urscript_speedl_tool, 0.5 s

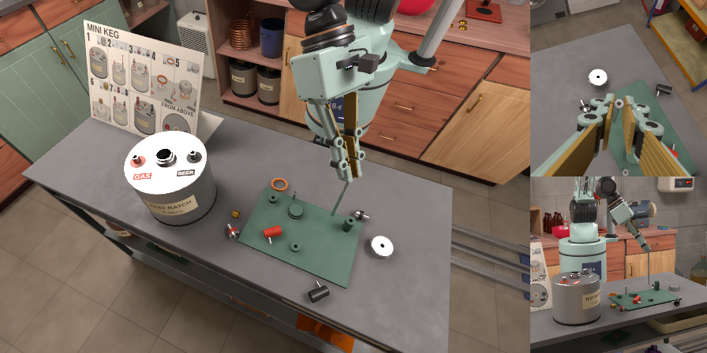R 182 439 328, 29 83 -48, -84 -3 -55, 13. Camera 671, 1 82 57, 100 -1 0

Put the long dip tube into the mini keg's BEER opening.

speedl(in_tool([-0.059, 0.141, -0.172, -0.26, 0.00, 0.42]), a=5)
rq_move(244)
